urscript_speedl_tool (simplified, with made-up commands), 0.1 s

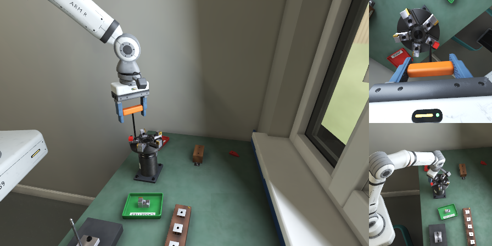R -178 252 580, -6 99 9, -74 1 -67, 75. Base. Camera 514, 1 43 90, 100 -2 0

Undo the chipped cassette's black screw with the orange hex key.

speedl(in_tool([0.000, -0.003, 0.003, 0.22, 0.03, 1.99]), a=5)
rq_move(103)
set_base([0.000, 0.000, 0.00])
